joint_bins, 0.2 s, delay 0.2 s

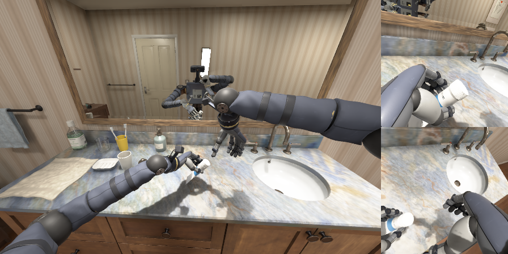R joints 118 25 -101 89 94 -98 117, 559 -100 1139, -8 27 -96, 57 -78 -26, 80, tips 15 -1 124, 21 94 125, 4 94 126, -13 95 121, -27 95 107. L joints 58 32 -59 100 51 -42 74, 608 -22 1019, 3 -78 -62, -99 5 -11, 27, tips 14 -24 124, 22 -64 124, 4 -67 125, -13 -68 122, -28 -65 110. Torso joints 687. Camera 143 5 1432, 91 4 -41, 5 -100 0

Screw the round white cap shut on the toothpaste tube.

128 150 129 146 118 137 98 213 128 128 128 128 128 128 128 128 128 128 128 128 128 128 128 135 112 118 112 110 113 126 31 129 128 128 128 128 128 128 128 128 128 128 128 128 128 128 128
